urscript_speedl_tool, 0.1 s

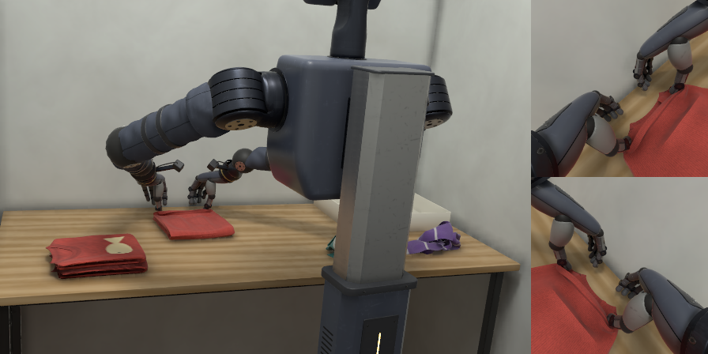R -163 576 1880, -26 97 4, -69 -21 69, 45, tips 15 17 124, 21 76 125, 4 76 125, -13 77 122, -27 78 110. L -271 576 1836, 15 97 21, 2 21 -98, 44, tips 15 -18 124, 21 -77 126, 4 -76 125, -13 -77 122, -28 -78 109. Base. Camera 610, 2 24 97, 100 -7 0

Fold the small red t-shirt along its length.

speedl(in_tool([0.011, 0.019, -0.080, 0.12, -0.03, 0.01]), a=5) # right
rq_move(135) # right
set_thumb([0.000, 0.000, 0.000]) # right
set_index([0.000, 0.000, 0.000]) # right
set_middle([0.000, 0.000, 0.000]) # right
set_ring([0.000, 0.000, 0.000]) # right
set_little([0.000, 0.000, 0.000]) # right
speedl(in_tool([0.005, -0.028, -0.069, -0.11, -0.06, -0.01]), a=5) # left
rq_move(138) # left
set_thumb([0.000, 0.000, 0.000]) # left
set_index([0.000, 0.000, 0.000]) # left
set_middle([0.000, 0.000, 0.000]) # left
set_ring([0.000, 0.000, 0.000]) # left
set_little([0.000, 0.000, 0.000]) # left
set_base([0.000, 0.000, 0.00])
